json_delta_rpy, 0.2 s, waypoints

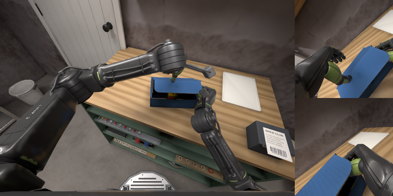R 507 -244 118, 89 25 -38, 30 -95 9, 0, tips 18 43 122, 16 57 126, 4 55 125, -12 54 120, -27 58 109. L 501 -123 215, 26 -3 -96, -88 41 -25, 56, tips 15 -11 125, 21 -83 125, 4 -82 126, -13 -83 121, -27 -84 109. Base. Head 0 52. Camera 98 -2 559, 62 0 -79, 0 -100 0

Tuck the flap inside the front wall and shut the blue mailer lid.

{"right": {"position": {"x": 1.8, "y": 0.7, "z": -3.9}, "rotation": {"roll": 0.1, "pitch": 0.6, "yaw": 0.3}, "thumb": {"thumb_x": 1.0, "thumb_y": 25.0, "thumb_z": -15.0}, "index": {"index_x": 3.0, "index_y": -20.0, "index_z": -9.0}, "middle": {"middle_x": 1.0, "middle_y": -6.0, "middle_z": -3.0}, "ring": {"ring_x": -0.1, "ring_y": 0.4, "ring_z": 0.1}, "little": {"little_x": 0.0, "little_y": -0.1, "little_z": 0.0}}, "left": {"position": {"x": -5.4, "y": -38.5, "z": -7.9}, "rotation": {"roll": 0.6, "pitch": 1.6, "yaw": -1.0}, "thumb": {"thumb_x": 0.1, "thumb_y": 0.3, "thumb_z": 0.1}, "middle": {"middle_x": 0.0, "middle_y": -0.9, "middle_z": -0.9}, "ring": {"ring_x": 0.0, "ring_y": -0.2, "ring_z": 0.0}, "little": {"little_x": -0.1, "little_y": -0.1, "little_z": 0.0}}, "base": {"forward": 0.0, "left": 0.3, "turn_left": 0.0}, "head": {"pan": 0.1, "tilt": -0.1}}
